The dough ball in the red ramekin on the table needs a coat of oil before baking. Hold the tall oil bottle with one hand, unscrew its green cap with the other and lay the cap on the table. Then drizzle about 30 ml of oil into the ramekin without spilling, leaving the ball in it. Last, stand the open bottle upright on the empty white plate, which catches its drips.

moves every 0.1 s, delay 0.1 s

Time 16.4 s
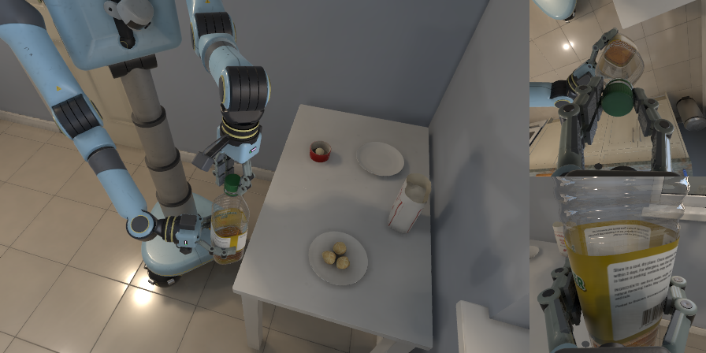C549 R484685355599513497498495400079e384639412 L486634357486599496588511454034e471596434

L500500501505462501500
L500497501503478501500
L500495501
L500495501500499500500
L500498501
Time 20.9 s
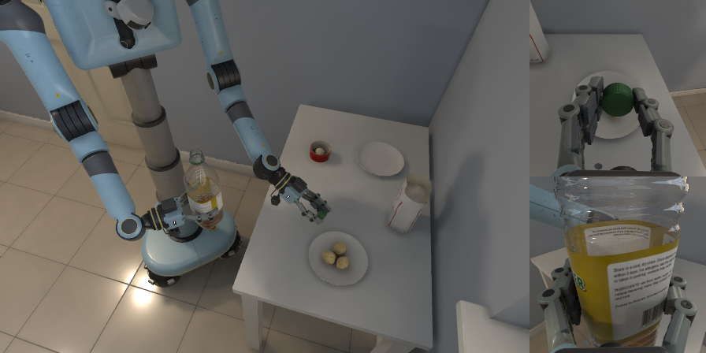C549 R464696391590501543543499410079e375649420 L547720396572545447444492417034e469657486

L499517520507519494500
L498516521507519495500
L498514521508518495500
L498513521508518495500
L498511517506514496500
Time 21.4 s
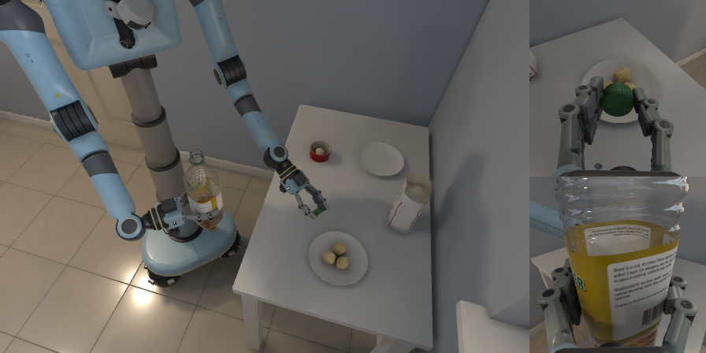C549 R464695391590501543543499410079e375649420 L546728405559546433423507437034e473659499

L498508513505510498500
L498505509504507499500
Re500500500 L498505510505507499500e504500510
L498505512506508499500
L496510519509512498500
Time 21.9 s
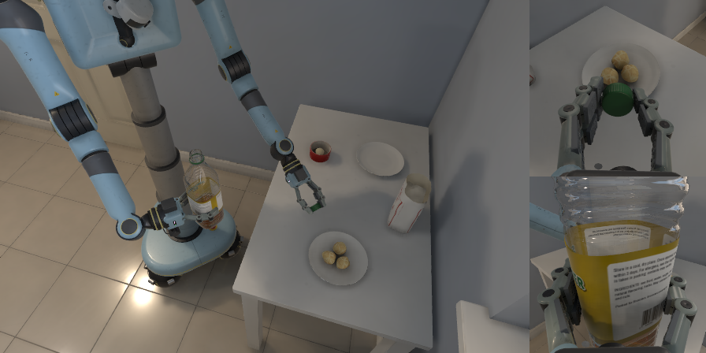C549 R464695391590502543543499410079e375649420 L545731410549549428414515451034e475659504

L496508525511515497500
L494510526512516497500
L493510526512516497500
L493510526513516497500
L494509526513516497500
